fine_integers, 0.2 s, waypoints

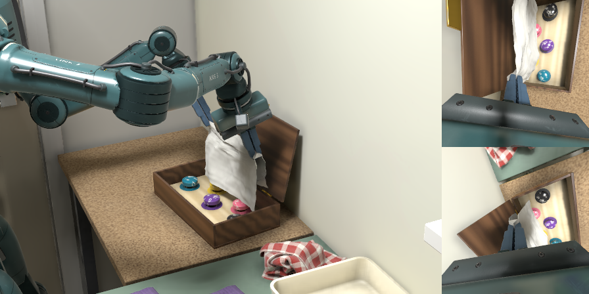R 588 -144 174, 31 7 -95, -95 -1 -31, 2. L 545 59 174, 40 -23 -89, -92 -4 -40, 2. Base. Camera 122 -1456 841, 26 87 -43, 95 -30 -3
58772,-14445,17427,-20427,19980,-2581,188,54520,5851,17447,-20649,20901,-6909,185,0,0,0

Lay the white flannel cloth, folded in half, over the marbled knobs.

59173,-14315,14795,-20559,20127,-2419,0,55017,6040,14860,-20766,20961,-6853,0,7,0,0
